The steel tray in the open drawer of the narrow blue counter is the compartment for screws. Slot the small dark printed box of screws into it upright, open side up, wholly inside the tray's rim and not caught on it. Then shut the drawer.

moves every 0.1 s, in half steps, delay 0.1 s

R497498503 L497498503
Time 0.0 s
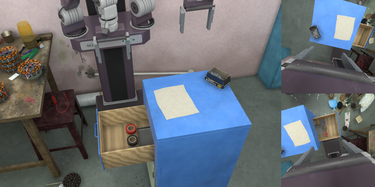C543 R463664475500600500401500484110e426599527 L551653509500600500401500483110e510588557

L499500501500496500500
L501504499497490500493
L507512493494482500500
L511520488492472500493
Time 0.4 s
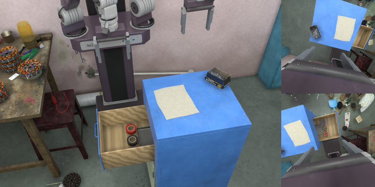C543 R463664475500600500401500483110e426599527 L552653508500600500402500480103e511588557

L515528484487460499500
L519532482484452499493
L520534481483450498500
L523534481484448496493
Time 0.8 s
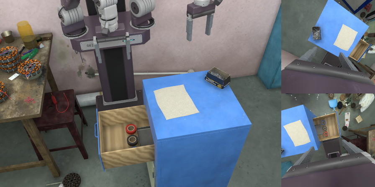C543 R463664475500600500401500484110e426599527 L556660504501600490413496451089e512589558

L525534479484446494500
L526534478486446492493
L525534479484446491500
L526536480485446489493
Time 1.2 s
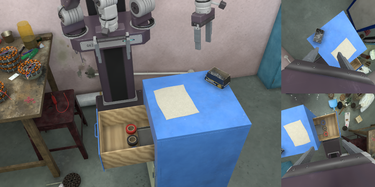C543 R463664475500600500401500484110e426599527 L562668499511598482438493422075e512589558

L525534482487446488500
L526534483488448486494
L526532483488448486500
L525532485491448486494
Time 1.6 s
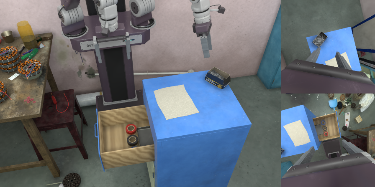C543 R463664475500600500401500484110e426599527 L568676495526595481471488405062e512589555

L523532486494450486500
L523530486494452486493
L523530486494450483500
L525532488496448483493
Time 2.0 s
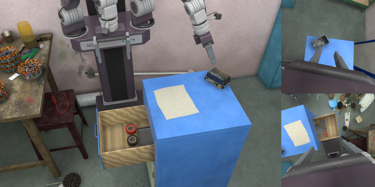C543 R463664475500600500401500484110e426599527 L573684492540591488506485401049e513593549

L525532488499448483500
L526532489499446483494
L525534490499448483500
L525536493502450483497
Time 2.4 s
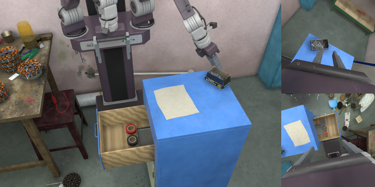C543 R463664475500600500401500484110e426598527 L578690490550587503537482409036e516601537

L527538497502456486500
L527540500502466489500
L527540506502478491500
L524538509500488494500
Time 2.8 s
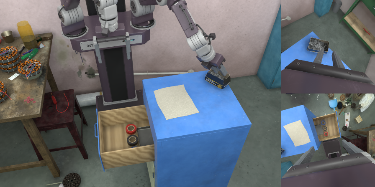C543 R463664475500600500401500484110e426598527 L585700489554581523564479426033e520616526

L519530509
L513520509
L506510508
hold
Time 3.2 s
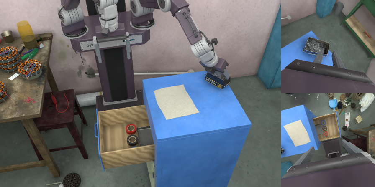C543 R463664475500600500401500484110e426598527 L589706490554580524566477428033e524622523

L497498500
hold
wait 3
L497496503
hold
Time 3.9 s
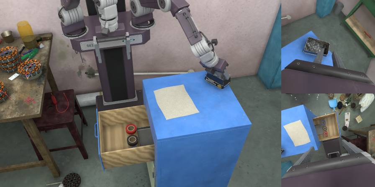C543 R463664475500600500401500484110e426598527 L589706490554580524566477428033e524622523

L497496503
hold
hold
L503502506500498500500
L510510509500496500500
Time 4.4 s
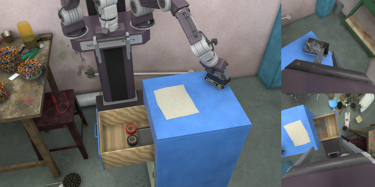C543 R463664475500600500401500484110e426598527 L589706490554580524566477428033e524622524

L519524515500496500500
L525534517500496500500
L528536517
L525534515
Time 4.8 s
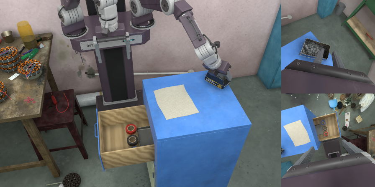C543 R463664475500600500401500484110e426598527 L594712493553581526568478430033e527626523

L517524511
L510516507
L504506504
hold
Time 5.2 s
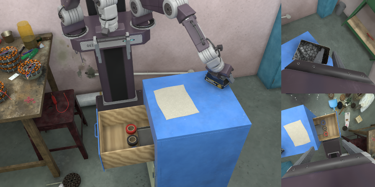C543 R463664475500600500401500484110e426598527 L597717495553581526568478430033e530630523

hold
L496496502500500500467
hold
L499498501
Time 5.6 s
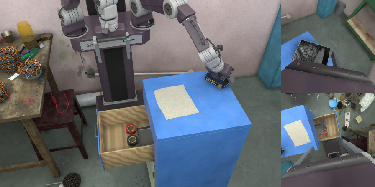C543 R463664475500600500401500484110e426598527 L598717495553581526568478430031e530630523

hold
hold
hold
R493506499497494500500 L497492503
R483514495494488497500 L497482503
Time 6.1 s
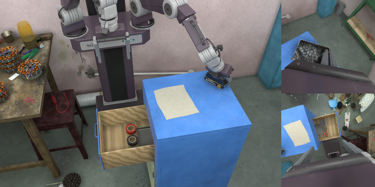C543 R463664475500600500401500484110e426598527 L597717495553580526568478430003e530630523

R467528494490476496500 L492466500
R454540491486466495500 L480454495500502500500
R444550487481458494500 L457452488500506500500
R440556486478452491500 L438460479503508500500
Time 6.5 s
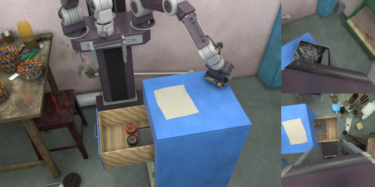C543 R459669473502600495404500471110e421594531 L597714495553581526568477430003e528626524

R440558486480452490500 L417474470503512500500
R446556485481454488500 L399488462501516501500
R451550488484458488500 L391494459501518501500
R454544491487460488500 L388494460501516501500
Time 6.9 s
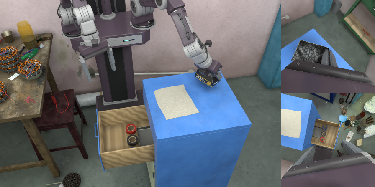C543 R446683469514597483422500438110e413590535 L580708488556580521561477424003e519619523

R459540492490464488500 L388496460501516501500
R463538493491468489500 L388496460500516503500
R464538494491470489500 L386496458500518503500
R466538496491468489500 L388494457501518501500
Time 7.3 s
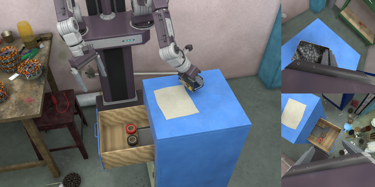C543 R438692467528594481441501419110e407591531 L557707479558580514551477417003e506615521

R466540496490468488500 L388496460501518501500
R466548496491466486500 L388498460501518501500
R466558496494464486500 L388496457501518501500
R467570494494462486500 L388496457501518501500
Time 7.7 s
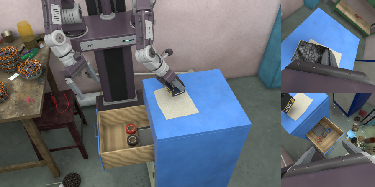C543 R431701466540590483461501408110e401595523 L534707470560580506540477411003e493616519

R470582497495462485500 L388498457501518501500
R473592500496464483500 L389496458501518501500
R477598501496464483500 L389496458501516501500
R479598502498466485500 L391496459500518500500
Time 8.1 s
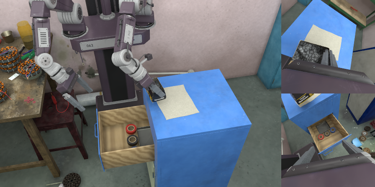C543 R424718465554584494488501401110e393610508 L511707461560580499529477407003e480621517

R480588504498470487500 L401498463499516501500
R483574504498474490500 L417498470499514501500
R489554503498482493500 L441496478501510501500
R493534502498488496500 L463496487501508501500
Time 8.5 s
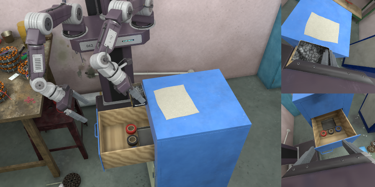C543 R421735465562578506509501400110e386632497 L492707453559580493520477405003e470631515

R499514501 L484496496
hold
hold
hold
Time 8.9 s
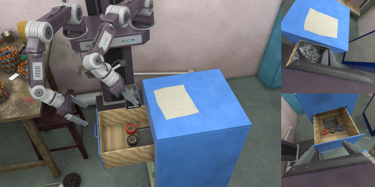C543 R419742465564576511516500401110e384638495 L485707451559580490515477404003e467635515

R500498503500500500500
hold
L502496504
R501498501
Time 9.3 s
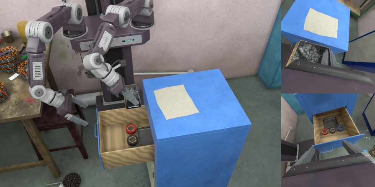C543 R419742465564576511516500401110e384638495 L485707450559580490515477404003e467635515

hold
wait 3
R502496504 L505496507
R503496506
hold
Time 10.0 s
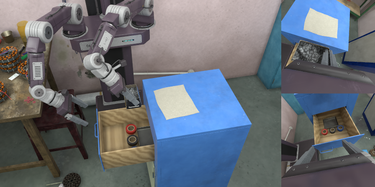C543 R419742465564576511516500401110e384638495 L485707451559580490515477404003e467634515

hold
hold
R500500503 L500498506
R500508503e500514500 L503508506e500514500
R500522503e500528500 L503522506e500530500
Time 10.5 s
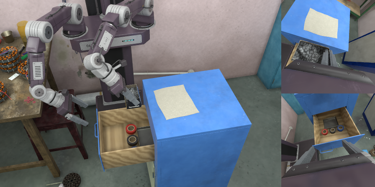C543 R419742465564576511516500401110e384638495 L485707451559580490515477404003e467634515

R501538501e500542500 L502534504e500544500
R501548501e500552497 L500544503e499550499
R501548501e500552497 L500546506e499550499
R500546503e500550500 L500544506e499548499
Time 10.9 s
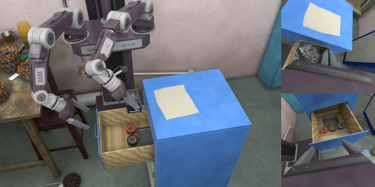C543 R419751465564576511516500401110e384646495 L485716451559580490515477404003e467641515

R502542504e500546500 L500540506e500548500
R502542504e500546500 L502540504e501548499
R501540501e500544500 L502538504e501546499
R501536501e500542500 L502534504e501544499
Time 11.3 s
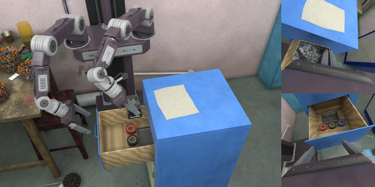C543 R419759465564576511516500401110e384656495 L485725451559580490515477404003e467651515

R501536501e500542500 L502536504e500546500
R500538503e500544500 L502536504e500546500
R500536503e500542500 L502534504e500544500
R501526501e501532501 L502522504e500538500
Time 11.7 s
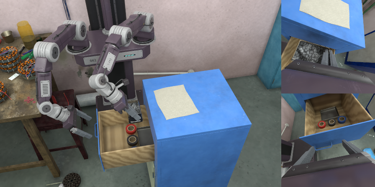C543 R419769465564576511516500401110e384664495 L485735451559580490515477404003e467660515

R501512501 L500508506e500524500
hold
hold
hold
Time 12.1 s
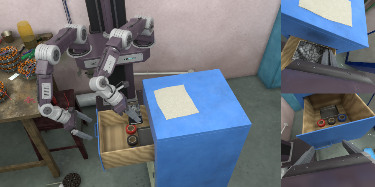C543 R419772465564576511516500401110e384668496 L485737451559580490515477404003e467664515

hold
hold
L503508503
L504522504
L506544505
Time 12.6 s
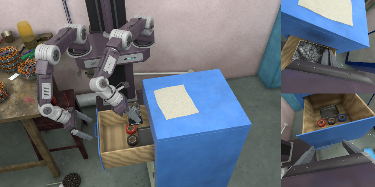C543 R419772465564576511516500401110e384668495 L486739451559580490515477404003e467664515

L506564505
L507582504503500500500
L509592502
L513592504
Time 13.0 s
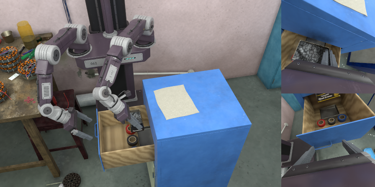C543 R419772465564576511516500401110e384668495 L487754451559580491516478404003e467673513

L519584506
L529568507
L537556510
L540544512
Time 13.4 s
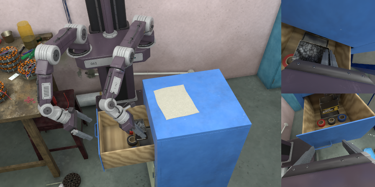C543 R419772465564576511516500401110e384668495 L491770451559580491515477404003e469686511

L542536511
L533530511
L524528509
L513524507
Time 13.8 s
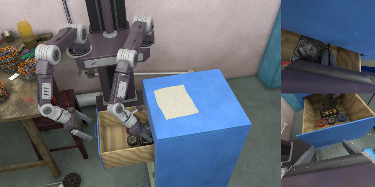C543 R419772465564576511516500401110e384668495 L499780452559580491515477404003e473689510

L505520507
L500512503
L500508503
hold
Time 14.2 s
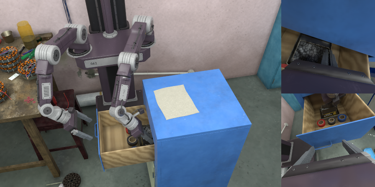C543 R419772465564576511516500401110e384668495 L500785453559580491515477404003e474694511

hold
hold
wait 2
L499496504
L499500504
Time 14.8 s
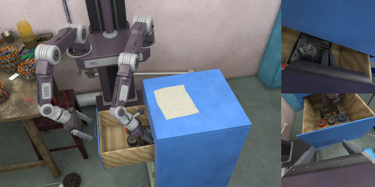C543 R419772465564576511516500401110e384668495 L500785453559580491515478404003e474695511

L499504504
L502506504
L502506504
L500504503
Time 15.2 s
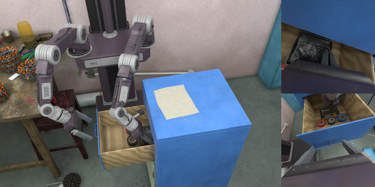C543 R419772465564576511516500401110e384668495 L500787453559580491516478404003e474697511

L500504503
L502506504
L500496503
hold
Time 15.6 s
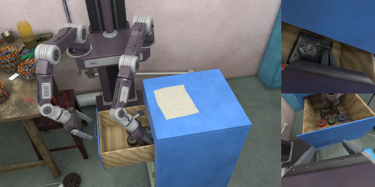C543 R419772465564576511516500401110e384668495 L500787453559580491515478404003e474699511

hold
hold
hold
hold
L502498504497500500529
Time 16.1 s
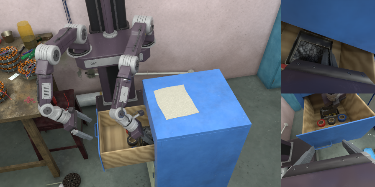C543 R419772465564576511516500401110e384668495 L500787453559580491515478404003e474699511

hold
hold
hold
L500496503
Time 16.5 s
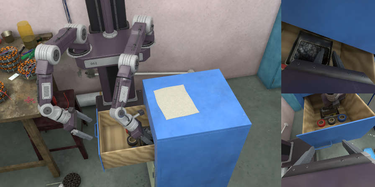C543 R419772465564576511516500401110e384668495 L500787453559580490515477404032e474697511

L497490503
L490482505
L480470507
L475456510503500500500
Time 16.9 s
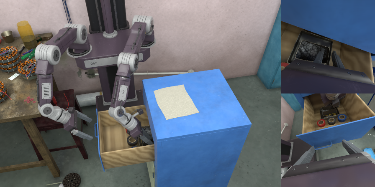C543 R419772465564576511516500401110e384668495 L499786453559580490515477404032e473695511

L474440514
L475426521504498501500
L477414528509498502500
L483410533511500502500
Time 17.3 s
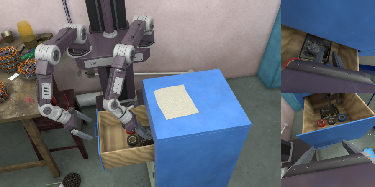C543 R419772465564576511516500401110e384668495 L493772456558581492516479403032e470682511

L487414532510500501500
L491428527508498500500
L495450520507498501500
L498470514
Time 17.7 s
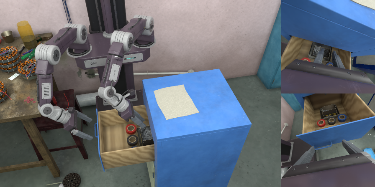C543 R419772465564576511516500401110e384668495 L490756462558582497516485402032e469666514

hold
hold
L501498501501500499500
hold
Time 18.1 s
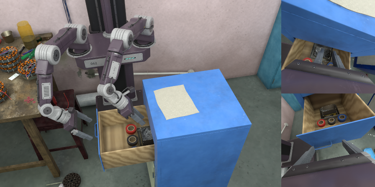C543 R419772465564576511516500401110e384668495 L489754463557582498516487402032e469663515

hold
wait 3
L501498499
hold
hold
